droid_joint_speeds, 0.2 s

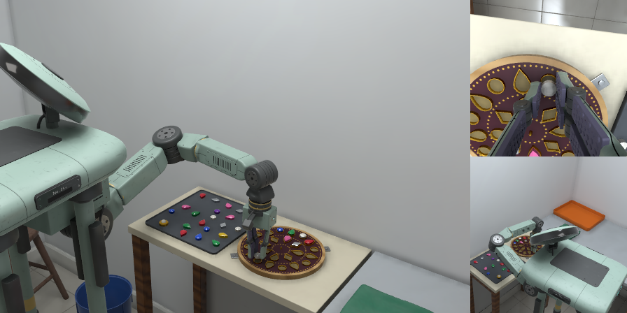R joints 1 108 84 105 71 91 74, 493 -396 51, 0 0 -100, 1 100 0, 18. Torso joints 545. Base. Camera -656 -950 913, 80 44 -41, 49 -87 2

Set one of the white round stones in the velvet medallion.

[0.00, -0.02, 0.02, 0.01, 0.02, -0.02, -0.01, 0.87, 0.000, 0.000, 0.000, 0.00]
